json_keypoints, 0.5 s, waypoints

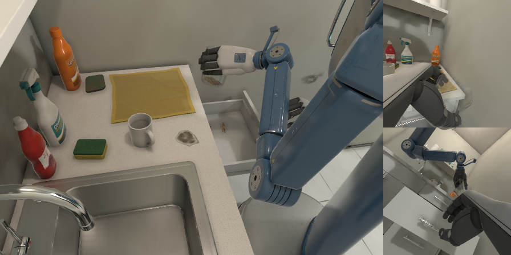R 252 -260 88, 57 56 -60, 43 42 80, 30, tips 21 41 177, 30 92 178, 6 92 178, -18 93 173, -39 95 156. L 568 -93 406, 62 -43 -65, -71 -66 -24, 107, tips 22 -4 177, 30 -132 178, 6 -131 178, -18 -128 172, -39 -127 155. Camera 138 781 989, 37 -59 -71, -83 -56 3
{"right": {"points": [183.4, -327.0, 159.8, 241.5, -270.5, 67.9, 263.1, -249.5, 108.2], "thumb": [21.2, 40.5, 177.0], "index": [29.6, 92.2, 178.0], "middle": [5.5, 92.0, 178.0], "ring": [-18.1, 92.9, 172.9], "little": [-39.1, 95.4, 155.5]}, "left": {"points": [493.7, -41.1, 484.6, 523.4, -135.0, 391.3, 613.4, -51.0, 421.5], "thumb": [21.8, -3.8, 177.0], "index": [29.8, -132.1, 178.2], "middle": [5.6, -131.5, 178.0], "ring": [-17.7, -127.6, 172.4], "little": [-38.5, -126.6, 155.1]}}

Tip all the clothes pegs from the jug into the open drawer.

{"right": {"points": [183.3, -326.8, 160.0, 241.4, -270.5, 67.9, 263.0, -249.4, 108.2], "thumb": [21.2, 40.0, 176.6], "index": [30.3, 92.3, 178.2], "middle": [5.5, 91.9, 178.1], "ring": [-18.2, 92.9, 173.0], "little": [-39.0, 95.0, 155.5]}, "left": {"points": [488.6, -80.6, 370.1, 512.9, -155.7, 263.8, 600.5, -96.9, 301.2], "thumb": [22.7, -25.9, 177.7], "index": [29.8, -119.5, 179.2], "middle": [5.8, -123.8, 177.9], "ring": [-17.6, -124.8, 172.4], "little": [-39.1, -129.1, 154.1]}}
